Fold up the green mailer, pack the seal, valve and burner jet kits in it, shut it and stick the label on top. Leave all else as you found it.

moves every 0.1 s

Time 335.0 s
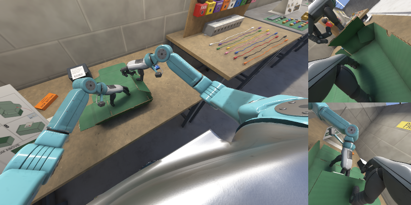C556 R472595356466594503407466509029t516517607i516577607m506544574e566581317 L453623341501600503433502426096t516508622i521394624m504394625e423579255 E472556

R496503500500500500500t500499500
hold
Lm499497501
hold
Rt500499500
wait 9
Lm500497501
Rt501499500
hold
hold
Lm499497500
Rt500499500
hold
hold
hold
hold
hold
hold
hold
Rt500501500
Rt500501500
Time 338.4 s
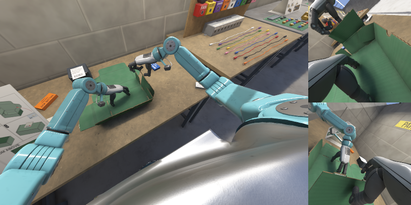C556 R485591363468595502405468507030t516516607i516577607m506544574e573577319 L453623341501600502433502426096t516508622i521394624m504393625e422579255 E472556

R544495525500500499500
R532494517500499496500 L498513496
R511494504499499490500 L498500496
R492494492499498484500 L498483494498498500500m499498501
R482494484499498481500 L496462491501496500500t499502501m500501501
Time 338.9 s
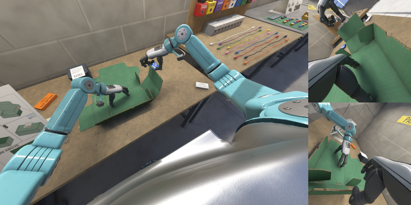C556 R498588367481598501402481505030t516516607i516577607m506544574e578570321 L453620339501600501433501425096t518509622i521394624m503390625e421579253 E472556

R476498480499498483500 L493454485504492499500t497503501m500502500
R466509477499498488500 L490464477506487497500t497503501m501503500
R459518477500498493500 L488477472508484495500
R458522478500498497500 L487484469509483495500
R463520481500498500500 L487487469509483496500
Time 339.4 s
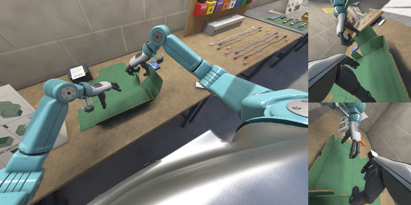C556 R483592357500600500400500502030t516516607i516577607m506544574e562569325 L448604330504599512450512414096t515512623i521394624m504393626e411585238 E472556

R472516486 L487488469508484496500
R482511491500499500500 L488489470508484495500
L489490472508484496500
R498502499 L490491476507486497500
L492493482506490497500
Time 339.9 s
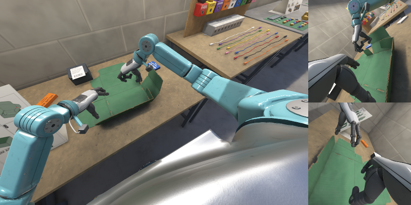C556 R472598352500600500400500500030t516516607i516577607m506544574e556572324 L441597314505595530481531407096t515512623i521394624m504394626e409593218 E472556

L495496488504494498500
L498499494
L499500499500499500500
hold
R500500500 L500500500
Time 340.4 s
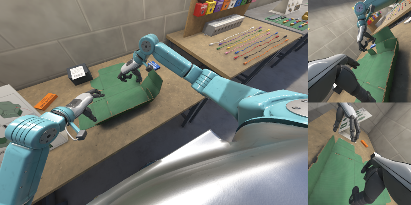C556 R473598352500600500400500500030t516516607i516577607m506544574e556572323 L440596311505594534487534407096t515512623i521394624m504394626e410594214 E472556

hold
hold
R500500499
R500499499
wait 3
Ri500501501
Rt501498505i500505507m500500507
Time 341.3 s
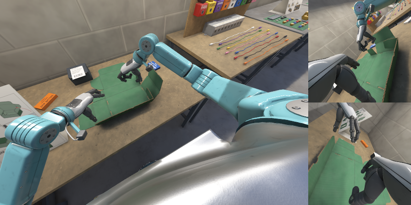C556 R473597352500600500400500500030t516516607i516578608m506544574e556572323 L440596311505594534487534407096t515512623i521394624m504394626e410594214 E472556

Rt502490513i501514515m499508527
Rt499481516i502523515m498534546
Rt497477510i504520508m498555541
Rt499483503i503511501m499548522
Ri503504500
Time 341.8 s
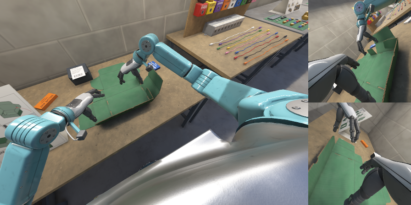C556 R473597352500600500400500500096t516490623i519605624m504596626e556572323 L440596311505594534487534407096t515512623i521394624m504394626e410594214 E472556

Rt500497500m500514500
Rt499498499
Rt499499500
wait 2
Li499500500m500511500
Li497500500m500533492
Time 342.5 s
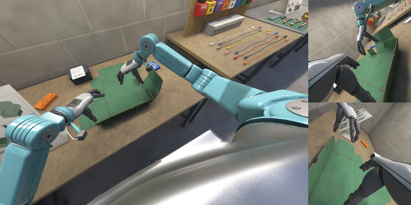C556 R473597351500600500400500500096t515488623i521604625m504606626e556572323 L440596311505594534487534407096t515512623i521394624m504396626e410594214 E472556

Li495500500m501557467
Li495500500m502548452
Lm502525461
Lm501506481
Lm500501494
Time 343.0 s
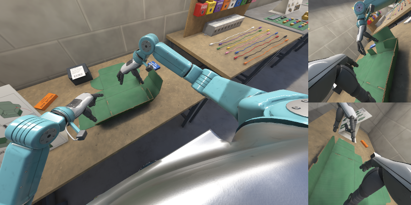C556 R473597351500600500400500500096t515488623i521604625m504606626e556572323 L440596311505594534487534407072t515512623i515395624m506456577e410594214 E472556

Lm500500497
hold
hold
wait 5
R493512500 Lt500490501i500511502
R486525500 Lt500485501i500517500
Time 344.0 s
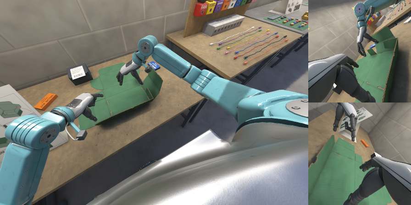C556 R471601352500600500400500500096t515488623i521604625m504606626e556572323 L440596311505594534487534407063t515506624i515401625m506456574e409594214 E472556

R483538501500499500500 Lt500486498i500516496
R484543502 Lt500489493i500512489
R490541502 Lt500488486i501511484
R495533502 L500501499t501489485i500503492
R498526501 L499504494501499500500t500495491i500503493
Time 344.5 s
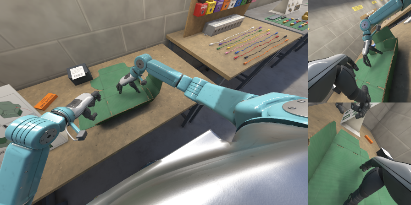C556 R465619352500600499400500499096t515488623i521604625m504606626e550578319 L440596310505594534487534407033t516486612i516421610m506456574e410594213 E472556

R500520501 L499508488503498500500t499499498i499500500
R501515499 L498511484504498499500t499497500i500505499m500500498
R502514497m500501500 L498512483504498499500t500499500i500501500m500501500
R502514497 L498515485504498500500t501496498i501504498m500500499
L498518488503499500500t501494498i501506498m500500497
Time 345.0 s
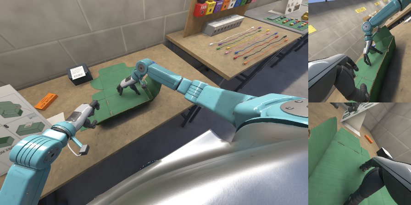C556 R464623353497600501400497500096t514487623i521604625m504605625e550580318 L439602303504591541490541409027t516482608i516425608m506457573e411597200 E472556

Rm500502501 L497522494t501494498i501506498m500500497
L497524500t500503499i500496499m500500502
Rt501502501m501503501 L498524503499501500500i499494500
Rt502502501 L498520504499502500500
L495512511499507500500
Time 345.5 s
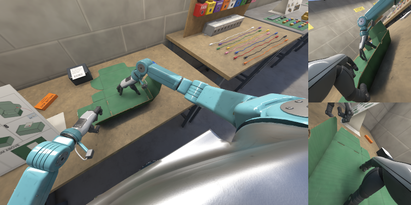C556 R464623353497600501400497500096t515487623i521604625m504605625e550580318 L438613303505591540488541409029t516484607i516423607m506456574e413597194 E472556

Rt502502501m501503501 L492504518500512500500
Rt502502501 L491497523499514500500
Rm500504502 L494494525498514500500
Rm500504501 L498492528498514500500
Rt502503501m500504501 L503493529497514500500
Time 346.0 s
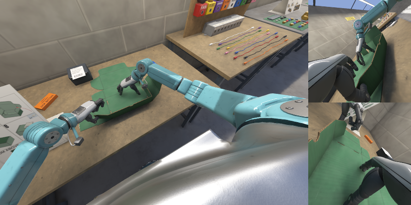C556 R464623353497600501400497500096t515487623i521604625m504605625e550580318 L436612313513592536468539414030t516484607i516423607m506456574e400588208 E472556

L510495528497514501500
Rm500504501 L515497525496514502500
Rm500505501 L521500522496515502500
L524503519496515502500
Rm500505500 L527507515496514503500
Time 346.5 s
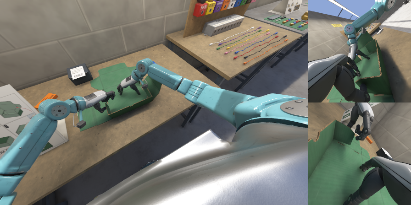C556 R465623353496600501400496500096t515488623i521604625m504606626e550580318 L446611326519595525443531424030t516484607i516423607m506456574e401583228 E472556

L529509511496514503500
L529510505497513502500
L527511500498512502500
Rm500505500 L525511494498510502500
L523511492498507501500
